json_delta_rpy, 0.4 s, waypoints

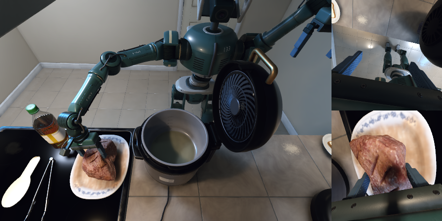R 547 -544 1011, 22 21 -95, 1 -98 -21, 78. L 388 228 1436, 0 0 -100, 0 -100 0, 110. Camera 855 -252 1684, -65 3 -76, 0 100 3

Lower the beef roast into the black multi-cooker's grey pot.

{"right": {"position": {"x": -1.8, "y": 2.2, "z": 55.1}, "rotation": {"roll": 0.4, "pitch": -0.2, "yaw": -0.2}, "grip": 0.64}, "left": {"position": {"x": -1.3, "y": 1.2, "z": -0.1}, "rotation": {"roll": 0.0, "pitch": -0.1, "yaw": 0.0}}}
